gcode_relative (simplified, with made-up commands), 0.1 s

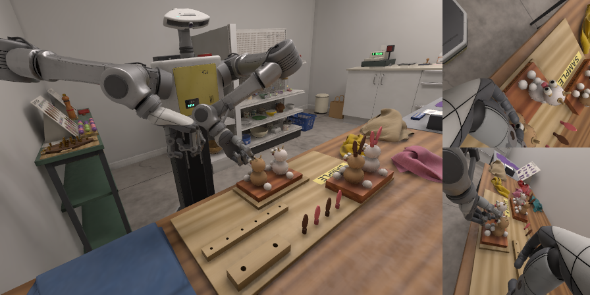R 535 -269 205, 0 0 -100, 49 87 0, 9, tips 17 32 122, 18 69 124, 7 47 80, -11 43 71. L 541 -42 121, 97 6 -24, 24 -40 88, 3, tips 17 -36 122, 19 -63 124, 7 -47 75, -11 -44 67. Base. Camera 1024 -452 441, -79 47 -39, 55 83 -9

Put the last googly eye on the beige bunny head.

T1 G91 G1 X0.0 Y0.0 Z0.0 A0.0 B0.0 C0.0 S9.1
T2 G91 G1 X1.4 Y0.1 Z-0.5 A0.0 B0.0 C0.0 S0.0
